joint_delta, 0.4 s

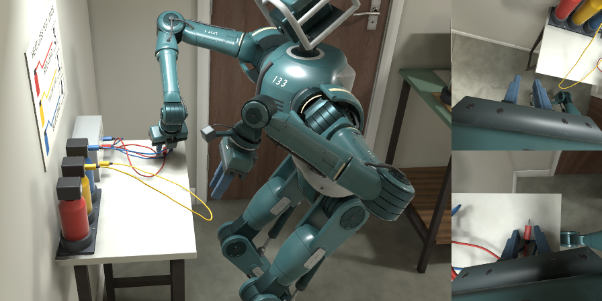R joints 105 25 -128 114 -95 86 -10, 385 -204 19, 4 -50 -87, -99 -10 1, 30. L joints 138 88 -109 129 -82 91 -147, 368 340 247, 39 -8 -92, -17 -99 2, 27. Torso joints 329. Base. Camera 645 1279 966, -25 -81 -53, -96 28 3

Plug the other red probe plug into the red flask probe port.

R496499500494501499506500 B500500500
